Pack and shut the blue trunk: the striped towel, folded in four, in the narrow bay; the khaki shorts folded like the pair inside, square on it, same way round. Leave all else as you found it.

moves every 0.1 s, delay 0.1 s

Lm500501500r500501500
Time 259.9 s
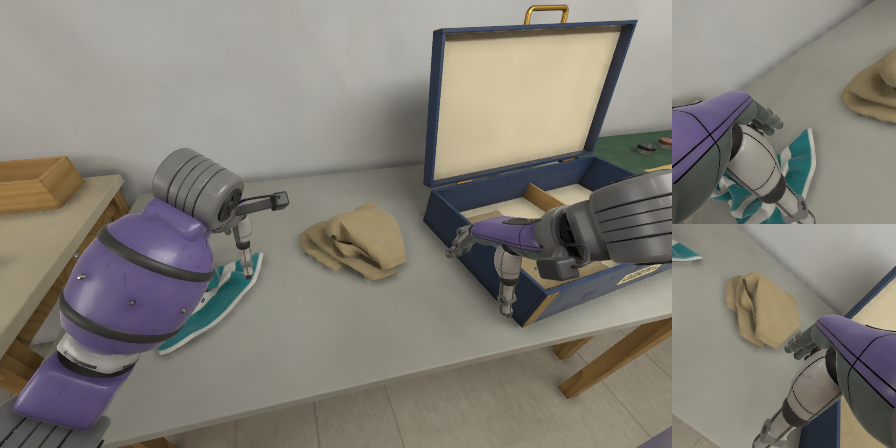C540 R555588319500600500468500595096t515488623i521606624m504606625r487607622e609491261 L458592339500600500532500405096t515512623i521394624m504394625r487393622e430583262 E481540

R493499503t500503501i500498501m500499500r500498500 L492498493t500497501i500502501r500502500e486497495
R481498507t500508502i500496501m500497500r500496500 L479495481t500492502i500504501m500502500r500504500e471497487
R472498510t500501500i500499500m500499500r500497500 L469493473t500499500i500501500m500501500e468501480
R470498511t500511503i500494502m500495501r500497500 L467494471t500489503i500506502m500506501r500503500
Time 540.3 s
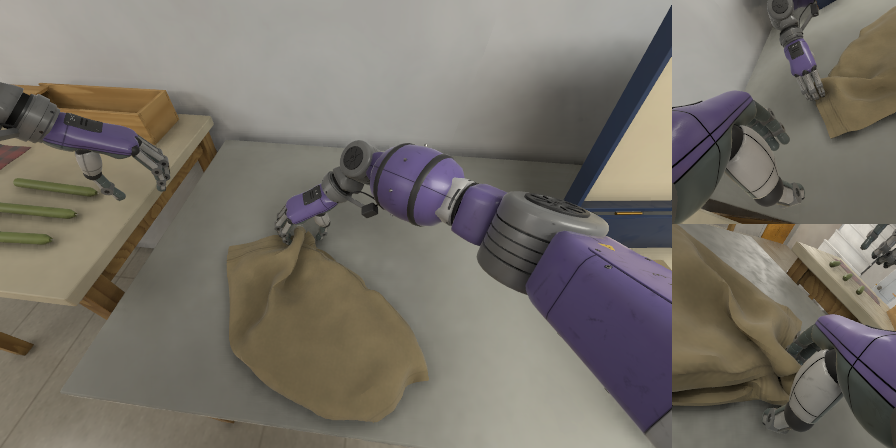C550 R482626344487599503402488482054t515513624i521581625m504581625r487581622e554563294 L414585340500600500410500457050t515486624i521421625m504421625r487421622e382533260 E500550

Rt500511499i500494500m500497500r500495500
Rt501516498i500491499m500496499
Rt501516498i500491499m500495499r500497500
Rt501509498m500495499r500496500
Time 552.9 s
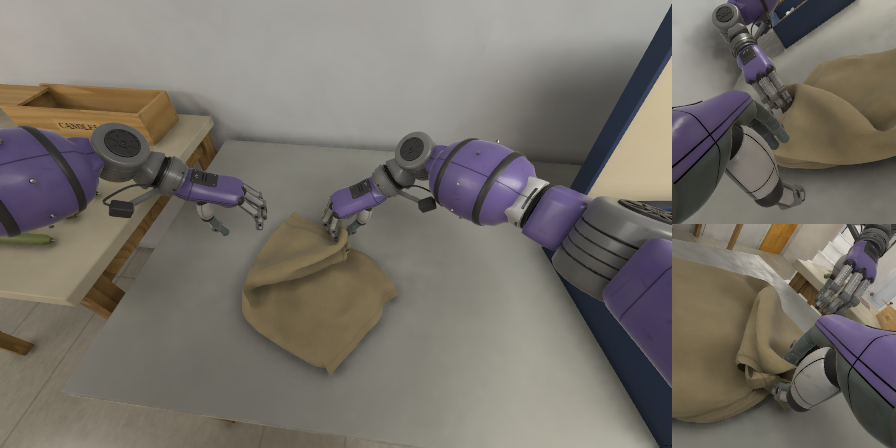C550 R504620342483598500403483482003t516542623i522560625m504560624r487555622e574562290 L453608337514599502403514483054t515487624i521419625m504419625r487418622e390544271 E500550

hold
hold
B504499500
B515497500
B528494500
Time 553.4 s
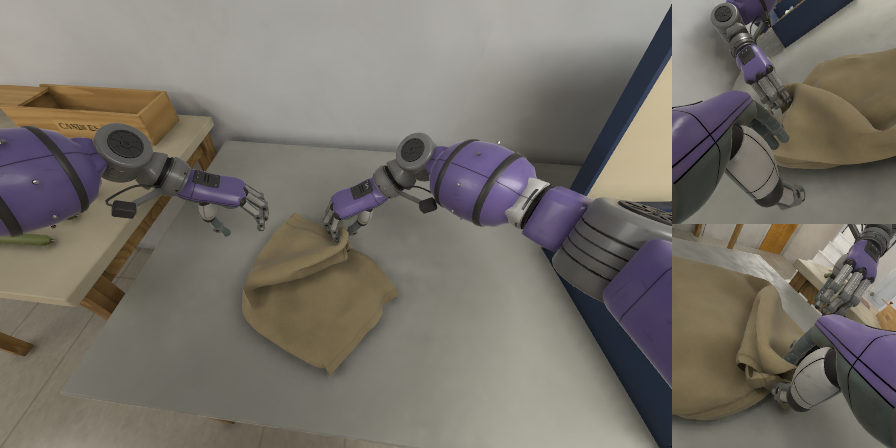C550 R504620342483599500403483482003t516542623i522560625m504560624r487555622e575562291 L454608337514599503402514483054t515487624i521419625m504419625r487418622e391544273 E500550

L501502504 B532493500
B525495500
hold
R498496496501500500500
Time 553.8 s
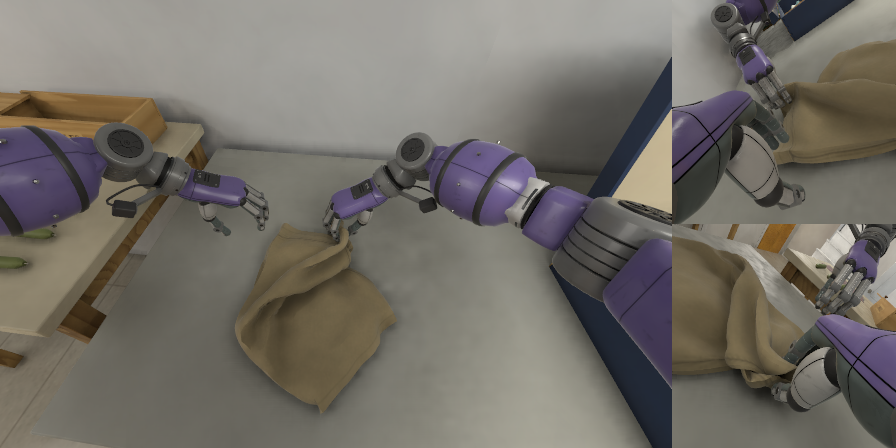C550 R504621341483598499403483482003t516542623i522559625m504560624r487555622e574562288 L454608336513599502402514483054t515487624i521419625m504419625r487418622e390544270 E500550

hold
hold
hold
hold
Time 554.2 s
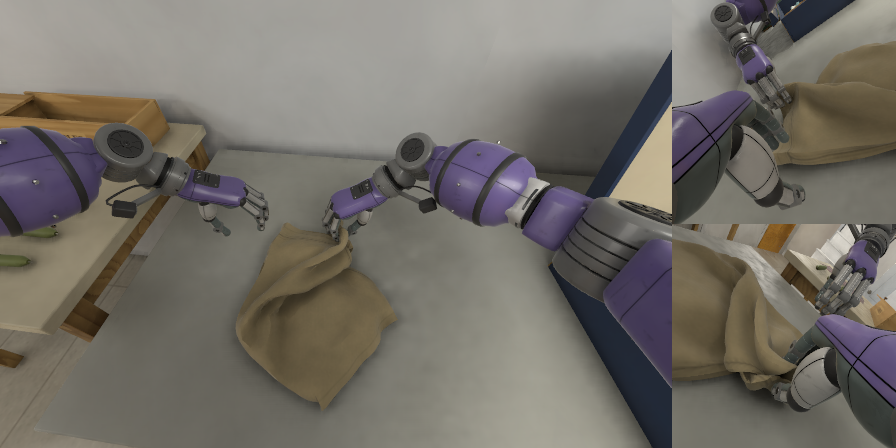C550 R504620342483598500403483482003t516542623i522559625m504560624r487555622e574562290 L454608337513599502402514483054t515487624i521419625m504419625r487418622e391544271 E500550

hold
hold
hold
L507504503500505500500
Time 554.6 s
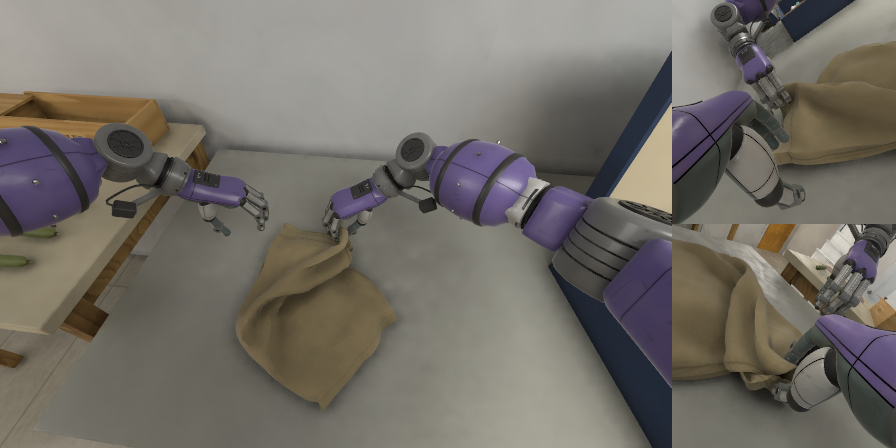C550 R504620342483598500403483482003t516542623i522559625m504560624r487555622e574562290 L454608337514599502402514483054t515487624i521419625m504419625r487418622e391544272 E500550

R499501500 L514507506501510500500t500498500i500501500r500501500
L517509507501512500500t500499500m500501500
R499501500 L517509507501511500500
R499501500 L517509507501511500500t501495500i500502500m500502500
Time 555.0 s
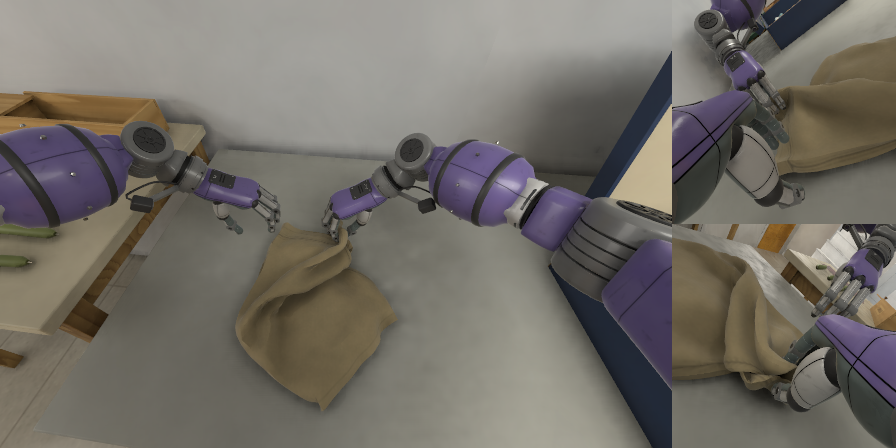C550 R504621342483599500403483482003t516542623i522559625m504560624r487555622e574562290 L460611339514599501401514499052t515487624i521420625m504419625r487419622e398548279 E500550

R498501500 L516508507502511500500t500500501i499500500m500501500r500501500
R499501500 L517508508502512500500t500495500i500503500m500502500
R499501500 L515508507501511500500t500501500i500501500m500501500
L510509504
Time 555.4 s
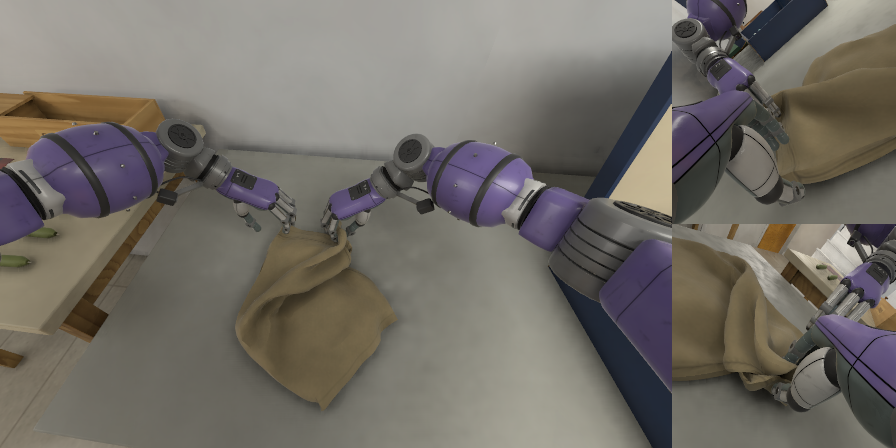C550 R503621342483599500403483482003t516542623i522559625m504560624r487555622e574562290 L467615342515599501402514514048t515484625i521421625m504421625r487420622e405550284 E500550

L503509501
R499500500 L501509500
L501509500
R500501500 L501509500
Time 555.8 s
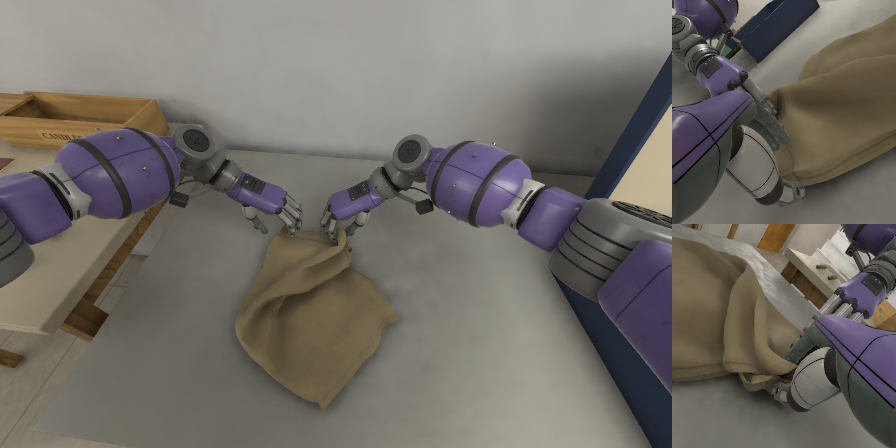C550 R503621342483598500403483482003t516542623i522559625m504560624r487555622e573562290 L469618343515599501403514517049t515485624i521422625m504421625r487420622e410553287 E500550

R500501500 L500509500e503500502
R499501500 L500509500e503500502
L501508500e503503501
L501509500
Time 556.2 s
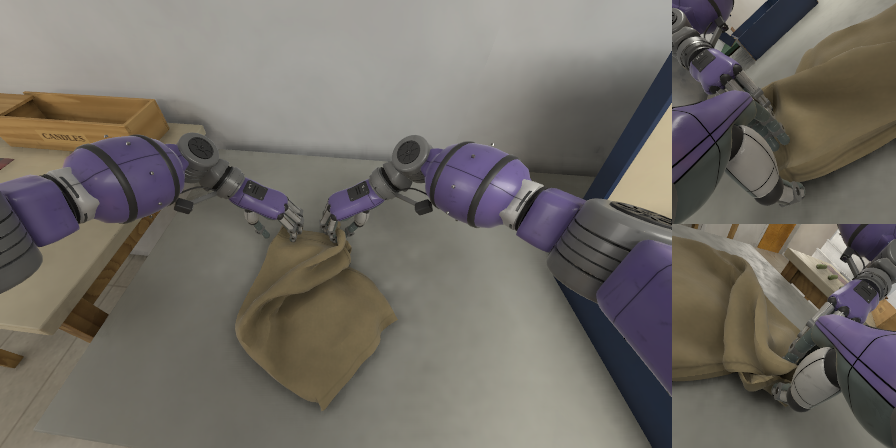C550 R502622342483598500403483482003t516542623i522559625m504560624r487555622e573563290 L469623343515599501402514517049t515485624i521422625m504421625r487420622e412555287 E500550

L501508501
R499501500 L501508500
L501508500
L500506500
